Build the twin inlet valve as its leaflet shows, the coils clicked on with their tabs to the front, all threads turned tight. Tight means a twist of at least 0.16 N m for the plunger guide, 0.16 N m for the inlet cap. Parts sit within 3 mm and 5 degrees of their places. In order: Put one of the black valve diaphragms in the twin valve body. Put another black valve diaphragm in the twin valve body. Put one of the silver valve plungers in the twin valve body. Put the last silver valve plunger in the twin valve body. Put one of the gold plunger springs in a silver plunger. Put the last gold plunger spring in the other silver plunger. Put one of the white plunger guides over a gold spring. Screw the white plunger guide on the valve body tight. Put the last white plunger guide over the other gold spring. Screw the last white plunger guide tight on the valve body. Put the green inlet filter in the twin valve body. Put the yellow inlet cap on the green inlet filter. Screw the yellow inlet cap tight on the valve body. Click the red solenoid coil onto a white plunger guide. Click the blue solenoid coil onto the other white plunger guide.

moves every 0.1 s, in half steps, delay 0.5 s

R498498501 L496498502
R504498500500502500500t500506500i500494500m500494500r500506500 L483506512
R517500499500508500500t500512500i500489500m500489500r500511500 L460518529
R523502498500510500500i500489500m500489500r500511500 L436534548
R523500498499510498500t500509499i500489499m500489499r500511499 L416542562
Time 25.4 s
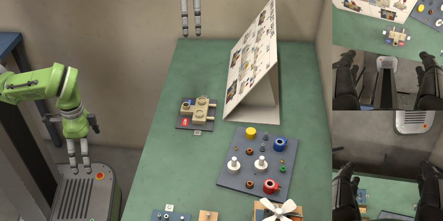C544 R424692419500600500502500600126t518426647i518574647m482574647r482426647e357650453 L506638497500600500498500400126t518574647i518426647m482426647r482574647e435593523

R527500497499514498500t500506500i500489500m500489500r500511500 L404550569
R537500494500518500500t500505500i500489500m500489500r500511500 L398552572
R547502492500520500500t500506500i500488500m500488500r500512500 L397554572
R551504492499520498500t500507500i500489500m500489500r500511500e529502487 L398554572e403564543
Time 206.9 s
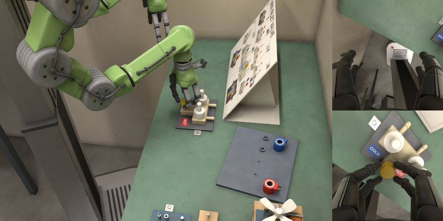C544 R497709483500600500566500425024t518480646i518520646m482520646r482480646e435651439 L477678553500600500524500403126t518574647i518426647m482426647r482574647e407641534

hold
R498500498
hold
hold
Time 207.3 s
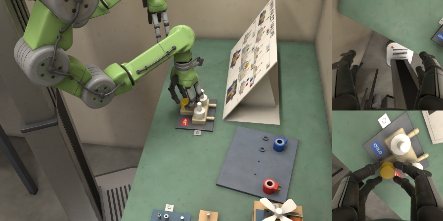C544 R498709483500600500572500430024t518480646i518520646m482520646r482480646e435650439 L477678553500600500524500403126t518574647i518426647m482426647r482574647e407641534

R500500498
hold
Rt500502500i500499500m500498500r500502500
Rt500505500i500496500m500496500r500504500
hold
Rt500505500m500496500r500504500
R498498500t500499500i500496500m500496500r500504500
Rt500499500m500496501r500504501
R500500500502504500500i500496501m500496501r500504501
R500500500502526500500i500496500m500498500r500499500
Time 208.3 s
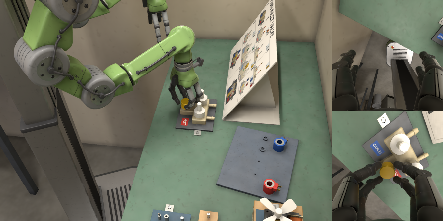C544 R498710483500600500571500430019t518483646i518518646m482518646r482482646e435650439 L477678553500600500524500403126t518574647i518426647m482426647r482574647e407641534

R498500500500554500500i500495500m500500499r500499499
R498500500500584500500t500504499i500496498m500493497r500507497
R498500500500606500500t500510496i500488494m500484493r500516494
R498500500500614500500t500513494i500483491m500479490r500521491
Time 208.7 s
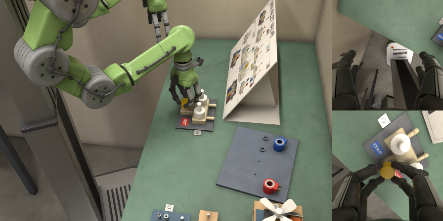C544 R498709483500600500571500430015t518483647i518515646m482514647r482485647e435650438 L477678553500600500524500403126t518574647i518426647m482426647r482574647e407641534

R498498500500616500500t500513495i500481491m500478490r500522490
R500498500500616500500t500512495i500480490m500478489r500523489
R500498500500618500500t500512495i500479489m500477489r500524488
R500498500500618500500i500480490
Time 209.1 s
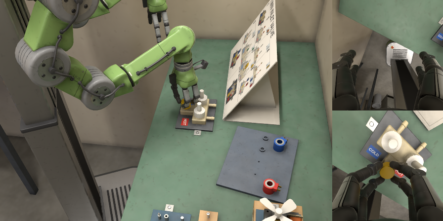C544 R498710483500600500541500409012t518484647i518512647m482513647r482486646e435651438 L477678553500600500524500403126t518574647i518426647m482426647r482574647e407641534

R500498500500618500500
R502498500500616500500t499511495
R502498500500616500500
R502498498498618500500
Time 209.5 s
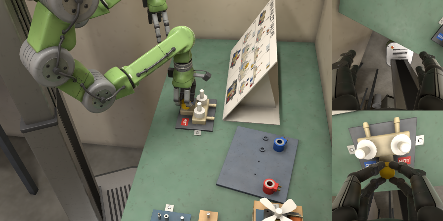C544 R497710483500600500459500409005t519488645i518510645m482510645r482489646e435654439 L477678553500600500524500403126t518574647i518426647m482426647r482574647e407641534

R500498498498618500500
R500498498500616500500
R500498498500614500500
R500498498500602500500
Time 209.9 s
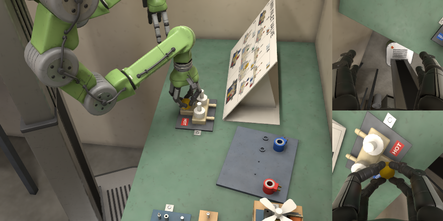C544 R497710484500600500402500482005t519489645i518510645m482509646r482489646e435657439 L477678553500600500524500403126t518574647i518426647m482426647r482574647e407641534

R500498498500588500500
R500498498500572500500
R500498498500562500500
R500498498500556500500
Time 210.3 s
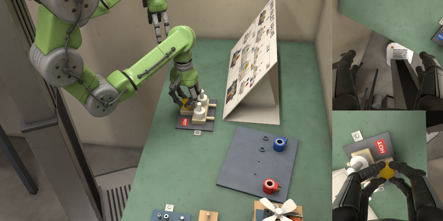C544 R497710484500600500416500554005t519489645i518510645m482509646r482489646e436659439 L477678553500600500524500403126t518574647i518426647m482426647r482574647e407641534

R500498498500550500500i501480490m501477487r501523488
R499498496498536500500t499513494i500479489m500476487r500524488
hold
hold
